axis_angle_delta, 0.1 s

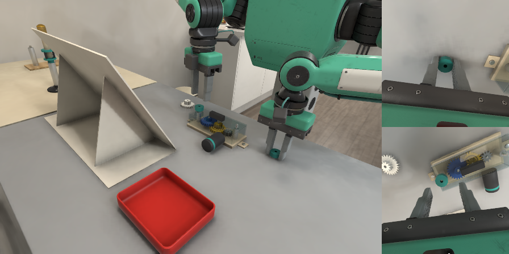R 521 -19 108, 0 0 -100, 15 99 0, 50. L 484 221 16, 0 -1 -100, 7 -100 1, 25. Base. Camera 960 406 354, -59 -62 -51, -74 68 3

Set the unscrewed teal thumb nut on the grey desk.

right position: 0.0 0.0 -0.6; rotation: -0.02 -0.02 -1.00 9.3
left position: -0.1 0.0 -0.1; rotation: -0.20 0.59 0.78 0.2; gripper: 0.0
base: 0.0 0.0 0.0
